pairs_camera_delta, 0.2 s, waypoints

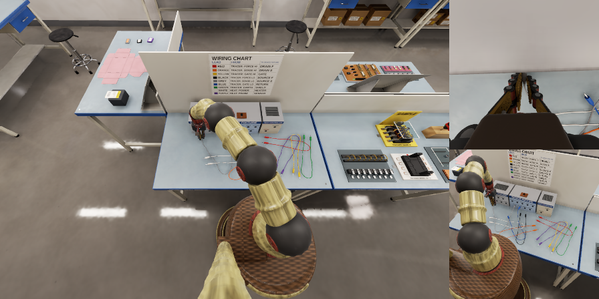R -172 -97 1202, -1 44 90, 100 -1 1, 10. Base. Head 0 63. Camera 1083, 0 -44 -90

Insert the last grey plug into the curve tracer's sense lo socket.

position x=+0 y=+0 z=+0 rotation rx=+0.4 ry=-0.4 rz=-0.8 grip=-10 | base forward=+0 left=+0 turn_left=+0.0
